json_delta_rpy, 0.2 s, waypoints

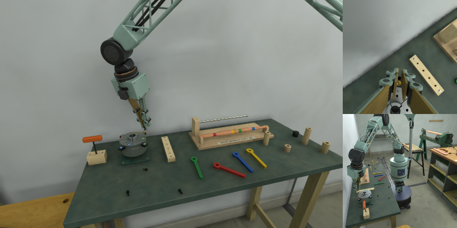R 687 -608 983, -19 -20 -96, -71 70 0, 9. Base. Camera 699 93 1325, -18 -90 -40, -98 21 -4

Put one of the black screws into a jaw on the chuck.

{"arm": {"position": {"x": 16.5, "y": 17.5, "z": 11.9}, "rotation": {"roll": -4.4, "pitch": 4.3, "yaw": -0.2}}, "base": {"forward": -0.1, "left": -0.1, "turn_left": 0.0}}
